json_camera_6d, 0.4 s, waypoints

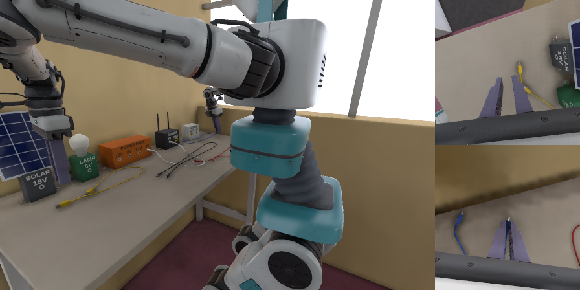R 9 -86 1297, 23 85 47, 60 26 -76, 9. L -409 85 526, -2 95 30, -79 -20 58, 21. Base. Camera 352, 2 -95 -30
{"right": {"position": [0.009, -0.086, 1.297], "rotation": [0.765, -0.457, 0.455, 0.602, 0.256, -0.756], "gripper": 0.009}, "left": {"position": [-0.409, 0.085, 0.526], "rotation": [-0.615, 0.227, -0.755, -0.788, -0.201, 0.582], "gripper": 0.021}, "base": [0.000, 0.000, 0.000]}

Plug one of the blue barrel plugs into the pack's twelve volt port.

{"right": {"position": [-0.019, -0.107, 1.160], "rotation": [0.506, -0.533, 0.678, 0.849, 0.173, -0.499], "gripper": 0.000}, "left": {"position": [-0.409, 0.084, 0.526], "rotation": [-0.615, 0.227, -0.755, -0.788, -0.202, 0.582], "gripper": 0.021}, "base": [0.000, 0.000, 0.000]}
